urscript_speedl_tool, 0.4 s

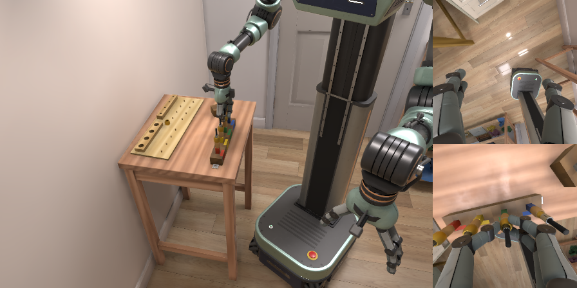R -12 737 1036, 2 100 4, 40 -4 92, 10, tips 0 -14 144, 12 13 145, -12 13 145. L 257 597 374, 0 100 0, -72 0 69, 126, tips 0 75 145, 12 -74 147, -12 -74 147. Base. Camera 850, -4 65 76, 100 6 0

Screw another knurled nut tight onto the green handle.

speedl(in_tool([0.000, -0.001, 0.000, 0.00, 0.01, -0.21]), a=5) # right
rq_move(226) # right
set_thumb([0.000, -0.074, 0.036]) # right
set_index([0.000, 0.058, 0.024]) # right
set_middle([0.000, 0.063, 0.028]) # right
speedl(in_tool([0.000, 0.000, 0.000, 0.00, 0.00, 0.00]), a=5) # left
rq_move(0) # left
set_thumb([0.000, 0.000, 0.000]) # left
set_index([0.000, 0.000, 0.000]) # left
set_middle([0.000, 0.000, 0.000]) # left
set_base([0.000, 0.000, 0.000])
